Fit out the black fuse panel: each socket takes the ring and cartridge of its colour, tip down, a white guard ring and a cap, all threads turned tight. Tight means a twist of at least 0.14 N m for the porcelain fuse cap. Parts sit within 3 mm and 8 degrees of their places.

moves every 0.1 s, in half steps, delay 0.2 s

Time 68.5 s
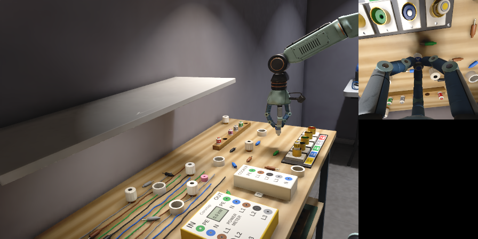C517 R599598514498600495406497466015t500485646i513508646m485508646e671499475

R555516465501476504500
R534526478501484501500
R516520490
R504508496500498500500
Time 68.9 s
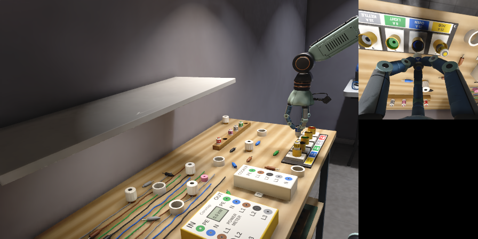C517 R613600505494600496415493448015t500485646i513508646m485508646e682495468

hold
hold
R497504500
R497510500
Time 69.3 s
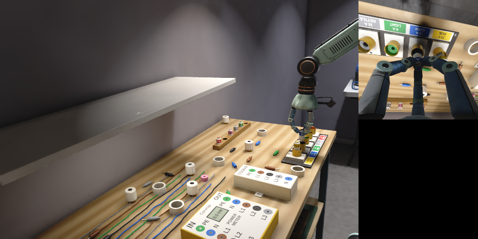C517 R614602504494600497416493446015t500485646i513508646m485508646e683495468

R499518499
R499522499500504500500
R500520500500526500500
R500518500500548500500
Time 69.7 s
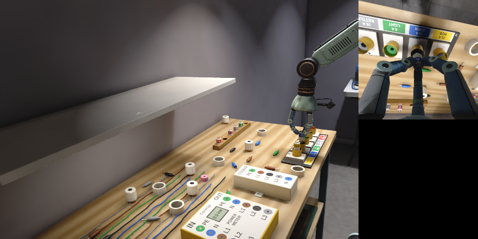C517 R614605504495600496416493446015t500485646i513508646m485508646e681495469

R500516500500556500500
R500516500500556500500
R500516500500558500500
R500514500500560500500
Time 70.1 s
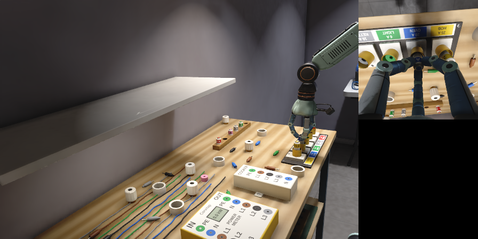C517 R614608504494600499403494477015t500486646i513508646m485508646e680495469

R499512499500558500500
R499510499500554500500t500515493i479489487
R500510500500534500500
hold
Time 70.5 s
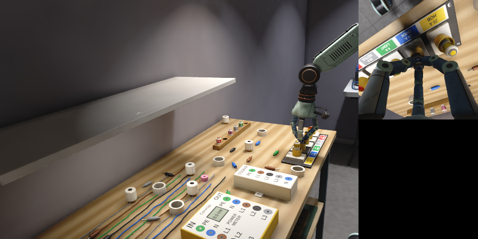C517 R614609504493600502402493520015t500485645i514507646m486509645e680495469

Ri478491487
hold
Rt500512495i483493491m515490492
R500508500t500504498i494497497m505496497
Rt500499500i501500500m499500500
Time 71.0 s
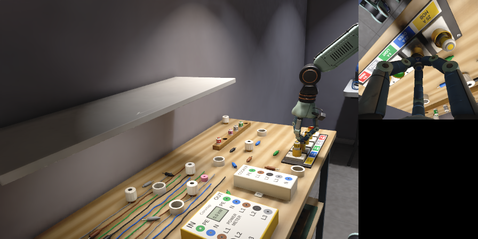C517 R614609504493600502405493530016t500485646i514507646m486509646e680495469

R500506500t500497500i502501500m497501500
R500504500t500495500i504502500m496502500
R500498500t500491500i507505500m493504500
R500492500
R499468504500502500500m497501501
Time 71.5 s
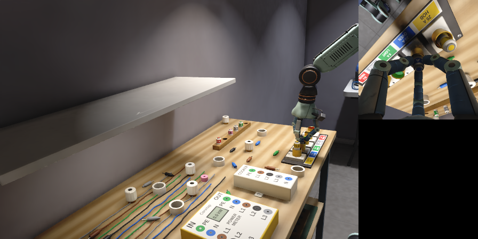C517 R614609504494600502405493530026t500479646i519509646m481511646e680495469

R491444514i501501501m499500501
R474450545499506496500i500501500
R460474576497510491500
R448492596497512491500
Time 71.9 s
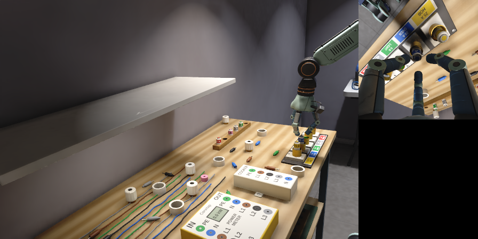C517 R611600508495600502406494532035t500474646i523512647m478513647e681495469

R447502600497510494500
R448506599500508497500
R447506597501508499500
R446506599503508500500
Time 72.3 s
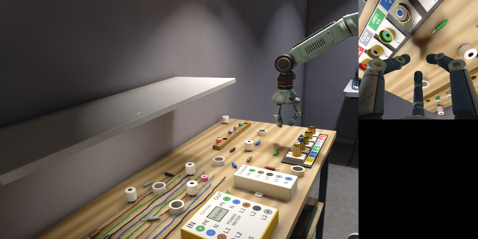C517 R600600529500600500408500539035t500474646i522513646m478513647e664502481

R446506599501506501500
R447506597503504503500
R448506599504504504500
R448506599506504506500
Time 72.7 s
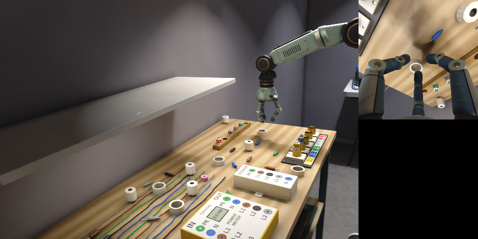C517 R590601548500600500410500544035t500474646i522513646m478513647e654511492

R448508599507504507500
R447510597510502510500
R450512592511500511500
R461522569510500510500
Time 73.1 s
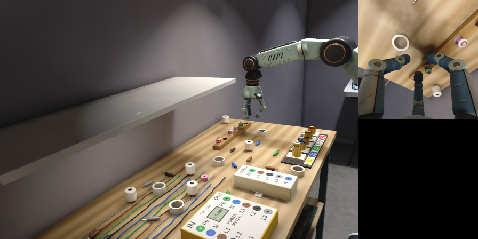C517 R577603573495600504411494546035t500474646i522513646m478513647e642532509

R474530545507500507500
R487520521
R496506507
hold
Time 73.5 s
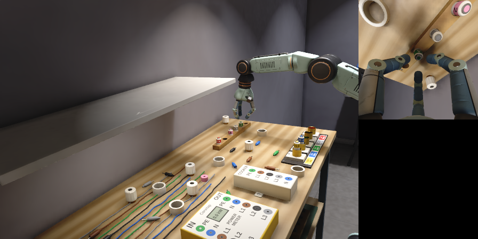C517 R572608584491599509412488546035t500474646i522513646m478513647e638545516

hold
R496514499503500500500
R496528499504500501500
R497532497
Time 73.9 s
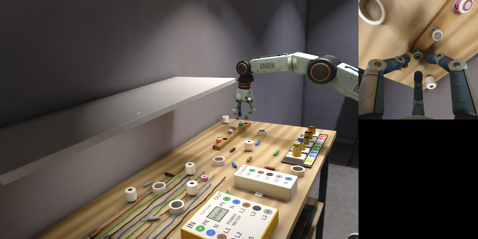C517 R571609584491599510412487545035t500474646i522513646m478513647e638544515

R500530500
R500522500
R500514500
R500506500
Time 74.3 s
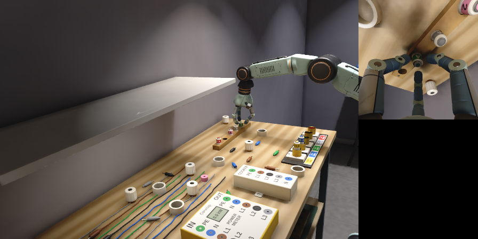C517 R571615584490599511412486545035t500474646i522513646m478513647e638544515

hold
hold
Rt500504500i496498500m504497500
hold
Ri496498500m505497500
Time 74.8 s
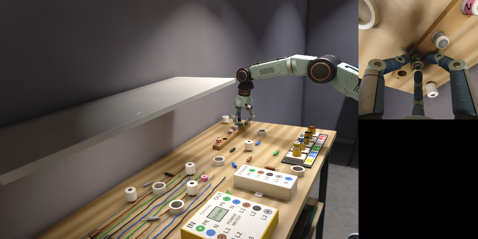C517 R571616584490599511412486545034t500475646i522513646m479512647e638544515

Rt500504500i496498500m505498500
Ri496498500m505498500
Rt500504501i496497500m505497500
Rt500504501i496497500m505497500
